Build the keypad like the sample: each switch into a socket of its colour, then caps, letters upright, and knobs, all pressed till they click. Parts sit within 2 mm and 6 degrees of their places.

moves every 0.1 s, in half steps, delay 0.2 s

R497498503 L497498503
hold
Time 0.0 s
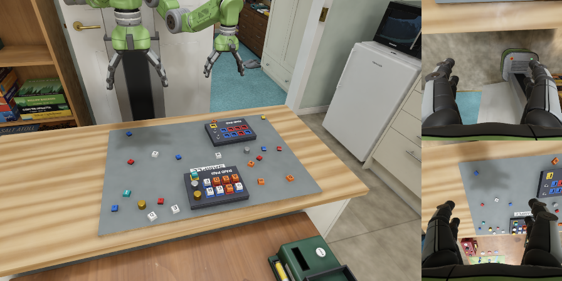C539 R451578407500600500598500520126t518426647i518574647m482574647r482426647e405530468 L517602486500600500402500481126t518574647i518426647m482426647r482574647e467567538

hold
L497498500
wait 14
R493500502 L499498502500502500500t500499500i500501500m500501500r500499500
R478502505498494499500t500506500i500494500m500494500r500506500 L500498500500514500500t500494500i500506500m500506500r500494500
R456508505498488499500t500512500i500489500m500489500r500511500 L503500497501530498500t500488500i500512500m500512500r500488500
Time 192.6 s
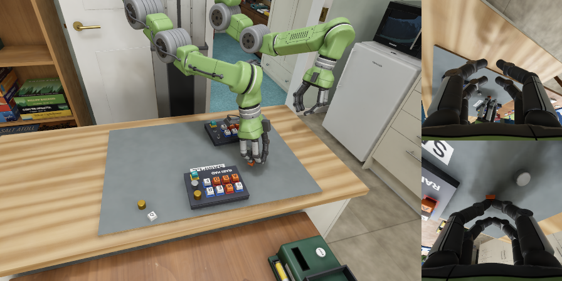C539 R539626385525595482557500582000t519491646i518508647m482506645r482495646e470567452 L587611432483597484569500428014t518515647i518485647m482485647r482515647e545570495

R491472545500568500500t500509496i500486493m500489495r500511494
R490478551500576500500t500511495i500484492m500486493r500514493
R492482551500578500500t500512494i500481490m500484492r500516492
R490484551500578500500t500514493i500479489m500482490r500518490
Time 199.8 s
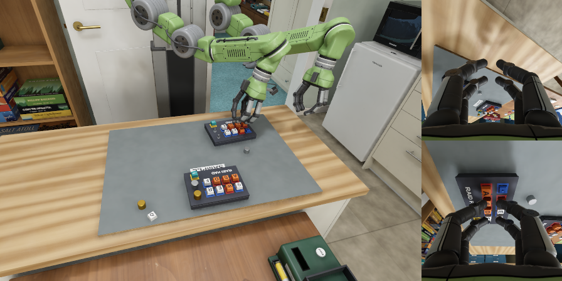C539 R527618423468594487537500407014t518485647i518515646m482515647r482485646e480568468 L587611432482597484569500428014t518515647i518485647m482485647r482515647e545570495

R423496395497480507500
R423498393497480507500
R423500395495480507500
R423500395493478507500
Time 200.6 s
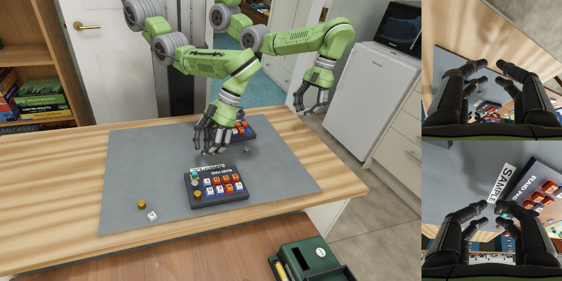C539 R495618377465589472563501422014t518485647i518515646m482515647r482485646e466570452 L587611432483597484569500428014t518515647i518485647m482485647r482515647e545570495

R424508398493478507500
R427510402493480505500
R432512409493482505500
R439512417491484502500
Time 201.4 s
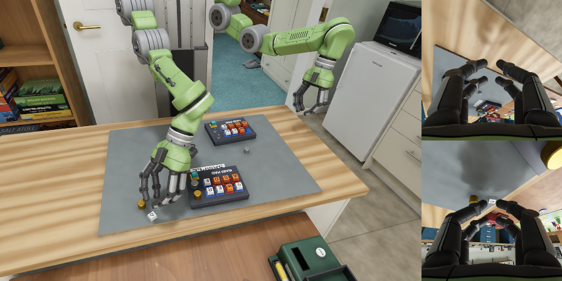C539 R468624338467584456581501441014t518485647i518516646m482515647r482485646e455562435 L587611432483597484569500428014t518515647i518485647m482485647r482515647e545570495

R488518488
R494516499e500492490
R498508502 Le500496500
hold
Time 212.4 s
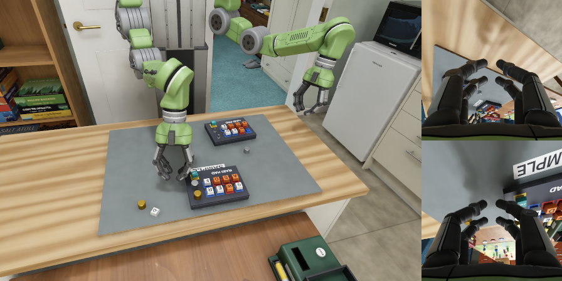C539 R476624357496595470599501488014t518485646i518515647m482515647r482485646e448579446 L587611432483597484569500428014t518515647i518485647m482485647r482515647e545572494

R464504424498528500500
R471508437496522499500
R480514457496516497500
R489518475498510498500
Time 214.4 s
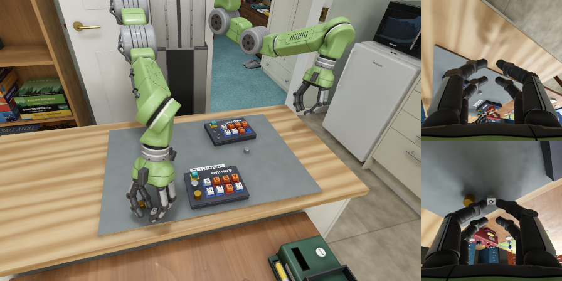C539 R467629336489595471593500463013t518485646i518514647m482515647r482485646e449558427 L587611432483597484569500428014t518515647i518485647m482485647r482515647e545572495

Rt500504500i500494500m500495500r500505500
Rt500504500i500494500m500495500r500505500
Rt500504500i500495500m500495500r500505500
Rt500502500m500495500r500505500
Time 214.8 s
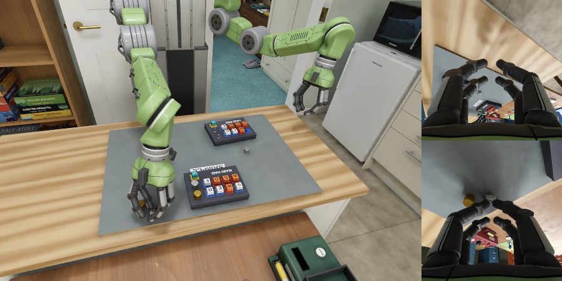C539 R467629336489595471593500463002t518490646i518508647m482509647r482490647e449558427 L587611432483597484569500428014t518515647i518485647m482485647r482515647e545572495

R497500504i500497498m500498499r500501499
Rt500507496i500488494m500491495r500509495
R497498506t500513494i500480490m500483490r500517491
R497490506t500517491i500475486m500478487r500521488
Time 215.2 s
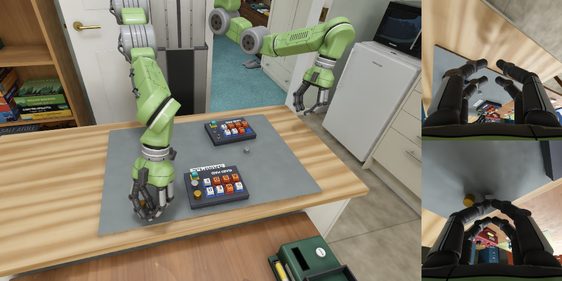C539 R467629336489595471593500463000t518490647i518507647m482506646r482493646e449558427 L587611432483597484569500428014t518515647i518485647m482485647r482515647e545572495

R501478506500498500500t500514493i500479488m500483490r500517491
R515466519500486500500t500509496i500485493m500489495r500510495
R531462541500470500500t500508497i500488494m500492497r500508497
R552466565500454500500t500509496i500486493m500491496r500509496
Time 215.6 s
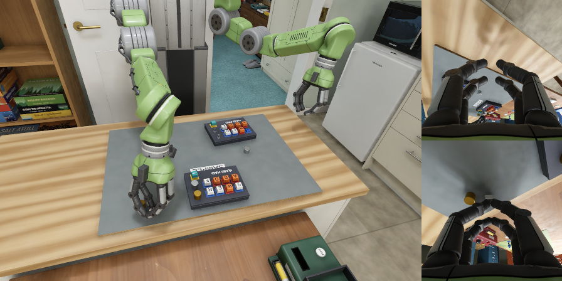C539 R468625338490595471594500467000t518490647i518506647m482505645r482494645e449562430 L587611432483597484569500428014t518515647i518485647m482485647r482515647e545572495

R570470581500440500500t500510495i500484492m500488494r500512495
R578474591500432500500t500512494i500482490m500485492r500514493
R580478593502428500500t500514493i500480489m500483491r500516492
R580484593502428500500t500515493i500478488m500482490r500518491
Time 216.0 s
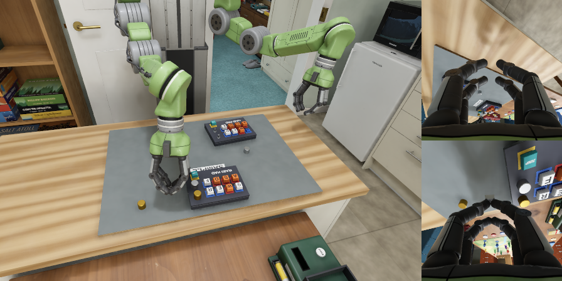C539 R482619354503595468600500507000t518490647i518506647m482505646r482494645e450575443 L587611432483597484569500428014t518515647i518485647m482485647r482515647e545572495

R582488593502428500500t500517492i500475486m500480489r500520489
R580490593500428500500
R579490595500428500500
R579492597502428500500
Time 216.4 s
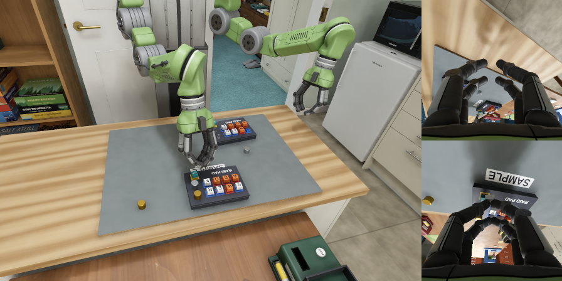C539 R502616376519595475579501562000t518491647i518507647m482505645r482494645e452581453 L587611432483597484569500428014t518515647i518485647m482485647r482515647e545572494

R577494596502430498500
R575496596502430498500
R573496596502430498500
R570498591502434500500
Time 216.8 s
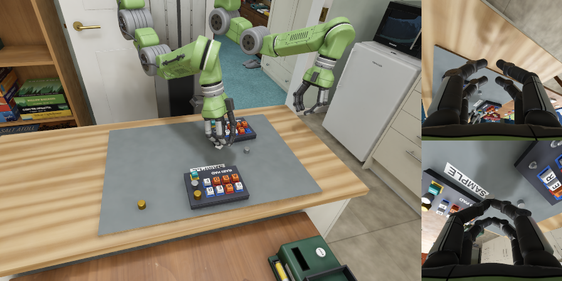C539 R518615394528595486543500590000t518491647i518507647m482505645r482494645e455582460 L587611432483597484569500428014t518515647i518485647m482485647r482515647e545572494

R565498586500438500500t500515493i500477488m500482491r500518491
R558500579500444498500t500513494i500480489m500484492r500516492
R550504569500450498500t500508496i500486493m500491496r500509496
R541504559500458498500i500488494m500492496r500508497
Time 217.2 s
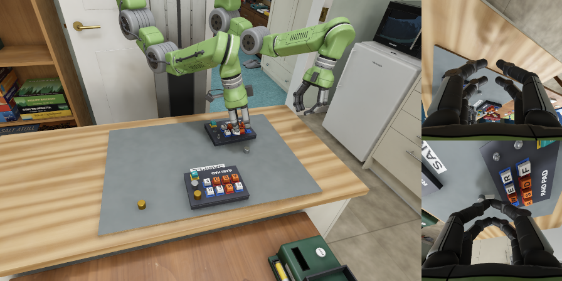C539 R532615413531595500498500600000t518491647i518507647m482505646r482494645e461581464 L587611432483597484569500428014t518515647i518485647m482485647r482515647e545572494

R533506549502464500500
R524510535502474500500t500508497m500491496
R514512523500484498500
R506512513500492498500
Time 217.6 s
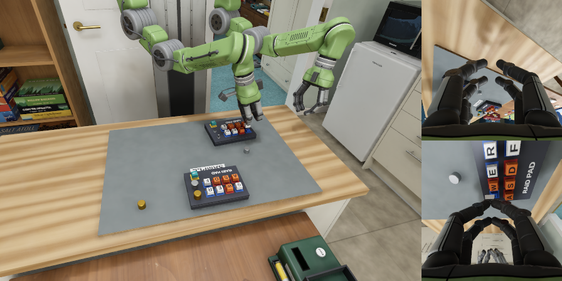C539 R540617424529595509471500596000t518490647i518507647m482505646r482494646e465579465 L587611432483597484569500428014t518515647i518485647m482485647r482515647e545572494

R499510506
R498504502
hold
hold
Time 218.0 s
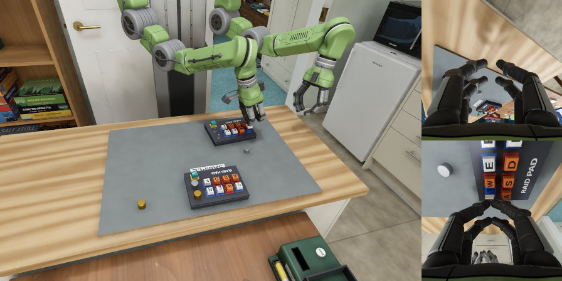C539 R541619425529595510468500595000t518490647i518506647m482505646r482494646e465580466 L587611432483597484569500428014t518515647i518485647m482485647r482515647e545572494

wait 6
R498500500
hold
hold
hold
R495500503
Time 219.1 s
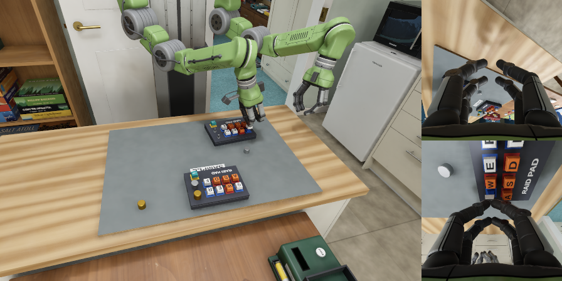C539 R541619425529595510468500595000t518490647i518506647m482505646r482494646e465580466 L587611432483597484569500428014t518515647i518485647m482485647r482515647e545572494

R495502503
R495504503
R495504503502502498500
hold
hold
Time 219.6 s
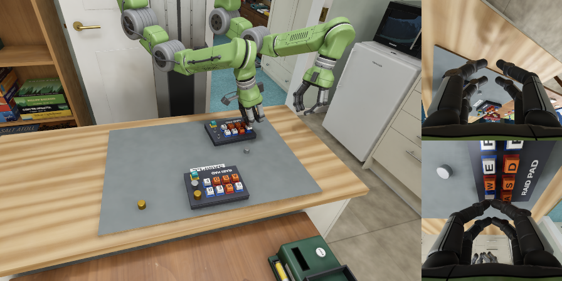C539 R541620425530595511468499595000t518490647i518506647m482505646r482494646e464581466 L587611432483597484569500428014t518515647i518485647m482485647r482515647e545572494

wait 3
R498502502
R498506502
R498506502
R498504502
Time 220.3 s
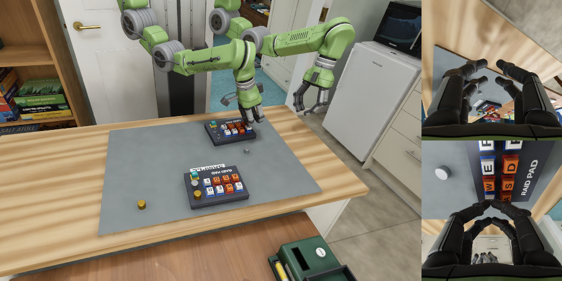C539 R541621425530595511469499595000t518490647i518506647m482505646r482494646e464581466 L587611432483597484569500428014t518515647i518485647m482485647r482515647e545572494

R498502502
hold
Rt500509496i500487493m500490495r500510495
Rt500510495i500484492m500488494r500512494
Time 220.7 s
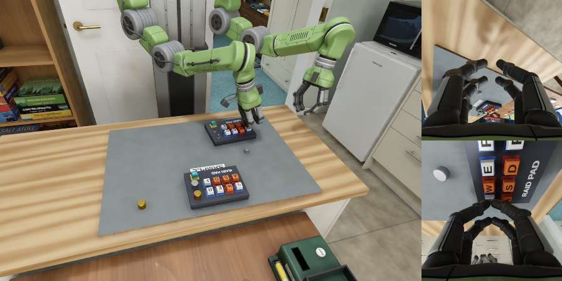C539 R541622425530595511469499595000t518490647i518506647m482505646r482494646e464581466 L587611432483597484569500428014t518515647i518485647m482485647r482515647e545572494

Rt500512494i500482491m500485493r500514493
Rt500514493i500480489m500483491r500516492
Rt500515493i500478488m500481490r500518491
Rt500517492i500476486m500480489r500520489
R498502502t500519490i500472483m500476486r500524486
R495508503t500522487i500468479m500473482r500527483
R493514505m500472482r500528483
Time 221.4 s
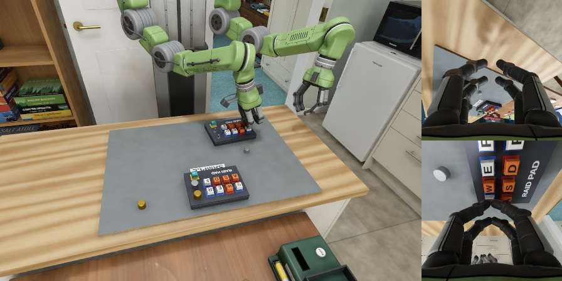C539 R541622425530595511469499595000t518491647i518506647m482504645r482494645e464581466 L587611432483597484569500428014t518515647i518485647m482485647r482515647e545572494

R491522506i500467479
R488530508t501523488
R488532508
R488536508
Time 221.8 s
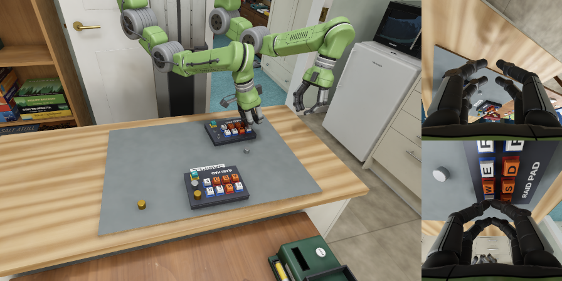C539 R540622426531595510468500595000t518490646i518506647m482504645r482494645e463582467 L587611432483597484569500428014t518515647i518485647m482485647r482515647e545572494

hold
hold
R491526504
R495516503
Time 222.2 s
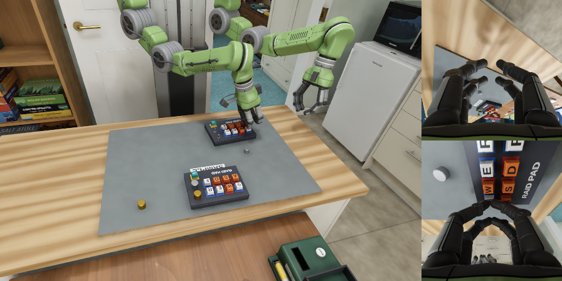C539 R540622426531595509468501595000t518490647i518506647m482504645r482494645e463582467 L587611432483597483569500428014t518515647i518485647m482485647r482515647e546572494

R498508502
R498502500
R498500500
R498500502
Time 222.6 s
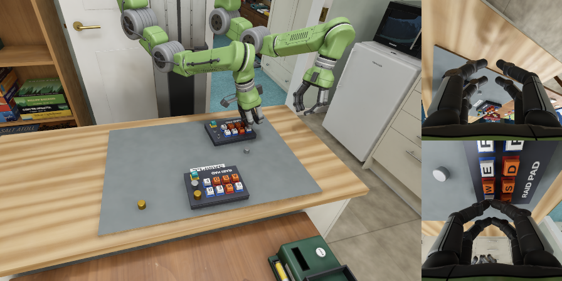C539 R541622425530595511468499595000t518490647i518506647m482504645r482494645e464581467 L587611432483597484569500428014t518515647i518485647m482485647r482515647e545572494

hold
hold
Rt500520489i500471481m500475484r500525485
Rt500510494i500485490m500489493r500512493
Rt500498499i500503498m500506500r500495500
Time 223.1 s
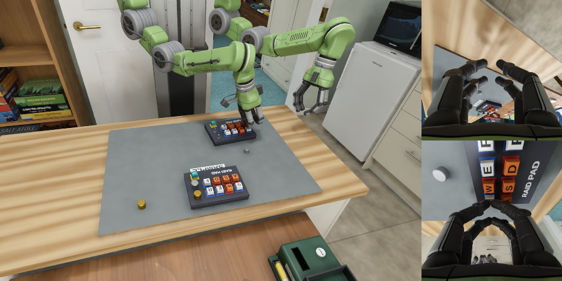C539 R541622425530595511468499595000t518490647i518506647m482504645r482494645e464581466 L587611432483597484569500428014t518515647i518485647m482485647r482515647e545572494

Rt500493500i500510499m500512501r500489501
Rt501493501i500512501r500490502
Rt501492501i500509501
Rt500497501
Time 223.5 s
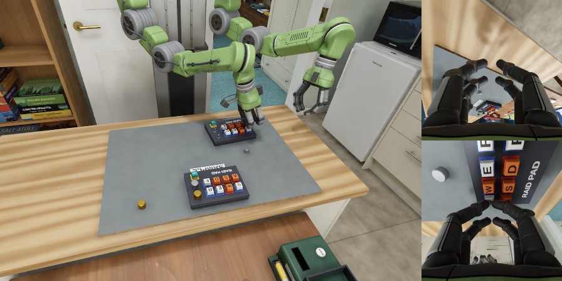C539 R541622425530595511469499595012t518485646i518513646m482513646r482486646e464581467 L587611432483597484569500428014t518515647i518485647m482485647r482515647e545572494

Rt499500500
Rt500502500i500500501
Ri500499500
R496492499
R493480497500504500500
R480476480498516500500
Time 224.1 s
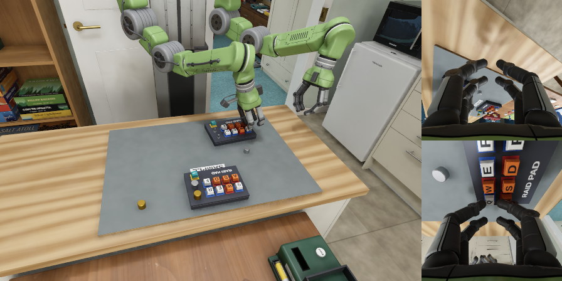C539 R541622425530595511469499595017t519484647i518517647m482516646r482484647e464581466 L587611432483597484569500428014t518515647i518485647m482485647r482515647e545572494

R458480455498534500500
R435486434500550500500
R424492420500560500500
R417496413500564500500
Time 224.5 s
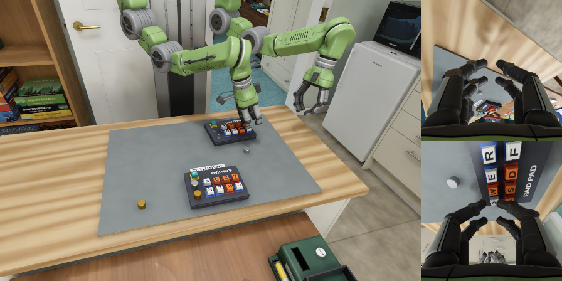C539 R535618418532595505486500599017t519484647i518516646m482516646r482484647e460582465 L587611432482597484569500428014t518515647i518485647m482485647r482515647e545572494

R415498412500566502500
R415500414500566502500
R417500415500566502500
R417502415500564502500
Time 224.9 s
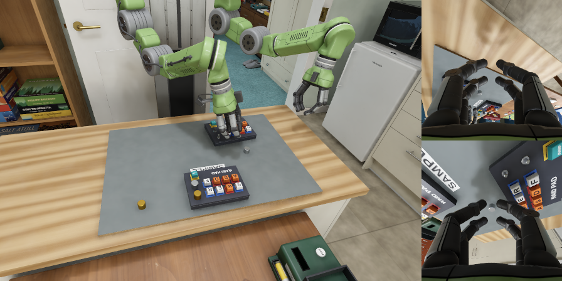C539 R517617399530595490534499594017t519484647i518516646m482516646r482484647e453584462 L587611432483597484569500428014t518515647i518485647m482485647r482515647e545572494

R415502414498564502500
R413502416498566502500
R412504418498566502500
R412506418500566500500
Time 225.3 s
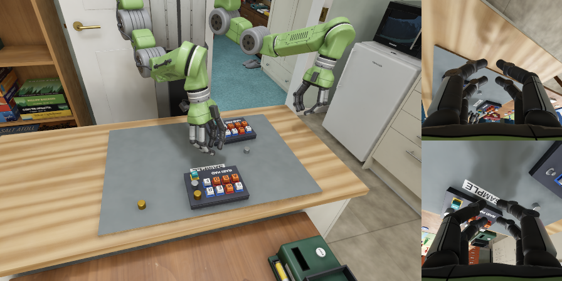C539 R496618377520595476578499563017t519484647i518516646m482516646r482484647e448584456 L587611432483597484569500428014t518515647i518485647m482485647r482515647e545572494

R412506418500566500500
R416506420498564502500
R419508425498560502500
R426508433500554502500
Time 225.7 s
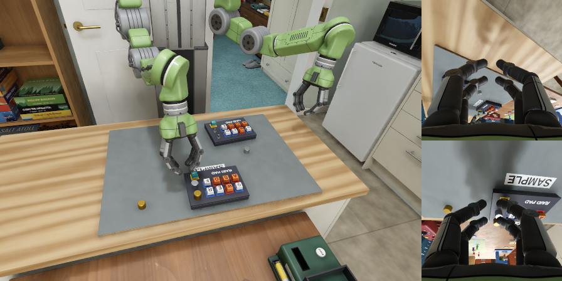C539 R480620361508595471597499524017t519484647i518516646m482516646r482484647e446580447 L587611432483597484569500428014t518515647i518485647m482485647r482515647e545572494

R432508440500550500500
R442510450498542500500
R453514460498534502500
R465516473498526502500
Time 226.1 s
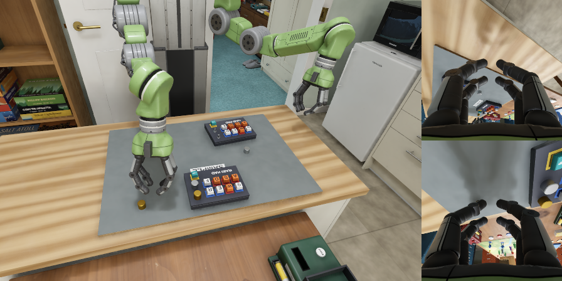C539 R464622346496595470599500485017t519484647i518516646m482516646r482484647e443573437 L587611432483597484569500428014t518515647i518485647m482485647r482515647e545572495

R479518484500516500500
R489518494500508500500
R496512499
R500508502
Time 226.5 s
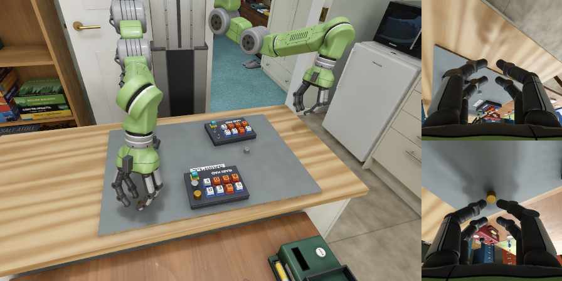C539 R457626340490595471595500468017t519484647i518516646m482516646r482484647e443569433 L587611432483597484569500428014t518515647i518485647m482485647r482515647e545572495

hold
hold
hold
hold
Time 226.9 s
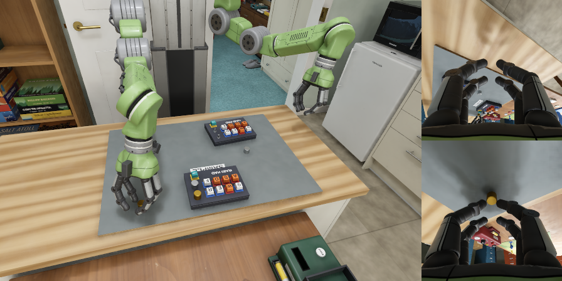C539 R458628340490595471595500468017t519484647i518516646m482516646r482484647e443569433 L587611432483597484569500428014t518515647i518485647m482485647r482515647e545572495

hold
Rt500505500i500496500m500496500r500505500
R497500504
Rt500506500i500496500m500496500r500505500
Rt500506500i500495500m500495500r500506500
Rt500500499i500501500r500505500
Rt500499499i500501500m500495500r500506500
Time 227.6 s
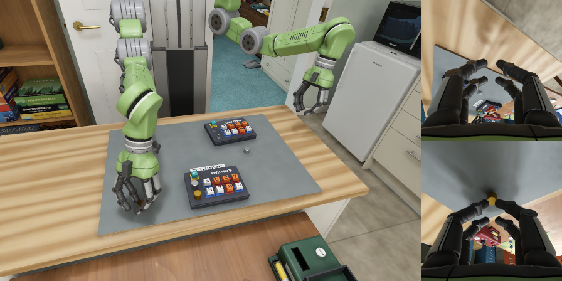C539 R457628340490595471595500468009t519489647i518513647m482513646r482489647e443569433 L587611432483597484569500428014t518515647i518485647m482485647r482515647e545572495

Rm500495500
Rm500495500r500503500
Rt500502500i500496499m500497499r500505498
R500498502t500507497i500490496m500491495r500511494
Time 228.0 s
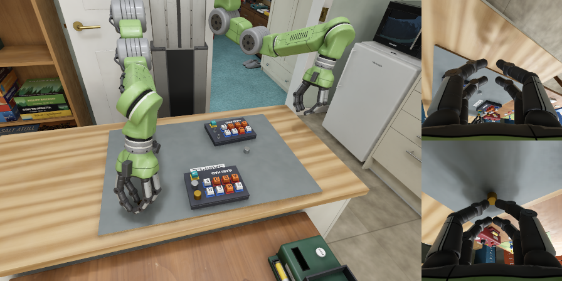C539 R457628340490595471595500468009t519489646i518513647m482508647r482494647e443569433 L587611432483597484569500428014t518515647i518485647m482485647r482515647e545572495

R500490502t500508497i500488496m500490495r500512494
R501478506
R512468521498496500500
R528464542500490500500i500490496r500511495
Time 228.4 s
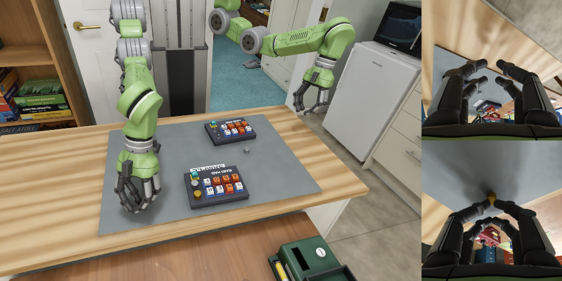C539 R458627340490595471595500468004t519491646i518511646m482507646r482495646e443569434 L587611432483597484569500428014t518515647i518485647m482485647r482515647e545572495

R548466566500486500500t500507497i500489495m500488495r500513494
R563468584500482500500t500509496i500487494m500486493r500515493
R571474593500480500500t500511495i500484492m500484492r500517491
R575478596502480500500t500512494i500482491m500482490r500519490
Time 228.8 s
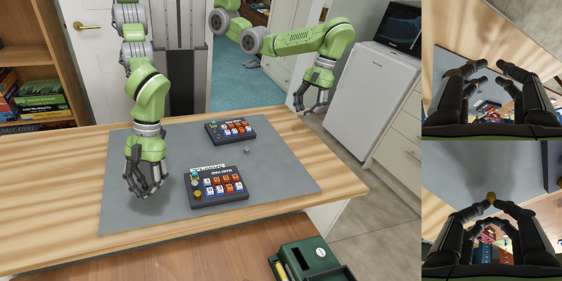C539 R466620351492595470597500476004t519491646i518511646m482507646r482496646e445577443 L587611432483597484569500428014t518515647i518485647m482485647r482515647e545572495

R575484598502480500500t499514493i500480490m500480489r500521488
R575486598502478500500t499515493i500479489m500478488r500522487
R573488598502478500500
R573490596502480498500
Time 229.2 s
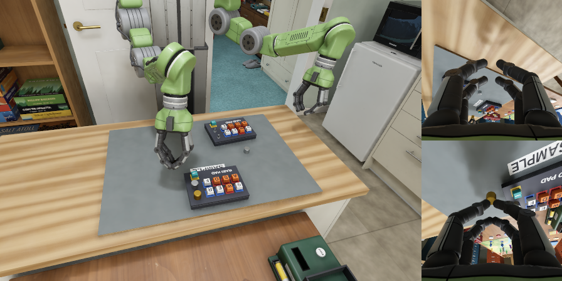C539 R482615371497595468600500491004t519491646i518510646m482506646r482496646e449583456 L587611432483597484569500428014t518515647i518485647m482485647r482515647e545572494

R569494593502480498500
R564496588502480500500
R558498579500484500500
R552500567500486500500
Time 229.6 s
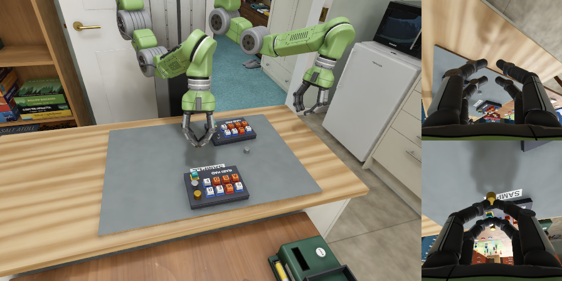C539 R497614391502595469600500506004t519491646i518510646m482506646r482496646e452586467 L587611432483597484569500428014t518515647i518485647m482485647r482515647e545572494

R542502557502488500500
R534502547502490498500
R524508535500492498500
R514512523500494500500
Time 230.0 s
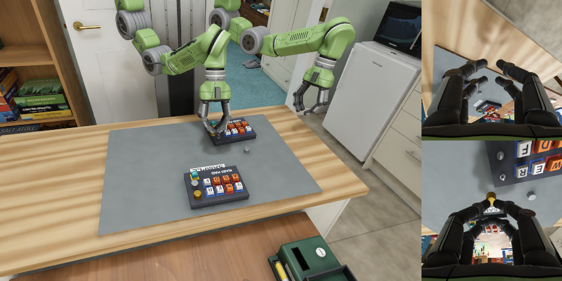C539 R508614405504595469599501516004t519491646i518511646m482506646r482496646e454587472 L587611432483597484569500428014t518515647i518485647m482485647r482515647e545572494

R506510513
R501508506
hold
R498500500
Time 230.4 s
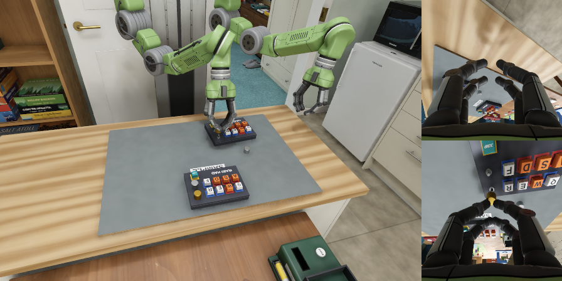C539 R511616409506595469598501519004t519491646i518510646m482506646r482496646e454589474 L587611432483597484569500428014t518515647i518485647m482485647r482515647e545572494

hold
hold
hold
hold
